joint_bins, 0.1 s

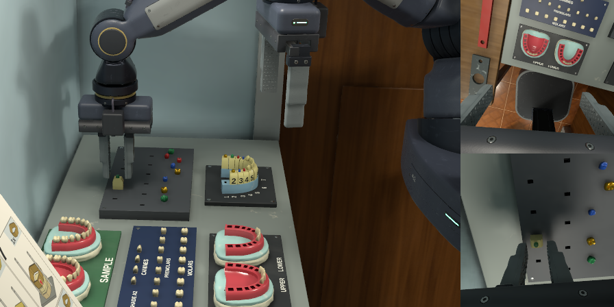R joints -14 67 -33 57 11 60 94, 632 -204 51, -1 0 -100, -98 18 1, 24. L joints -29 26 -7 90 -16 73 29, 451 96 275, 0 0 -100, 0 -100 0, 110. Torso joints 519. Base. Camera 686 934 580, -19 -90 -40, -98 19 4

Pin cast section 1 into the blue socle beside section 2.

129 130 128 127 128 126 128 56 128 128 128 128 128 128 128 255 128 128 128 128
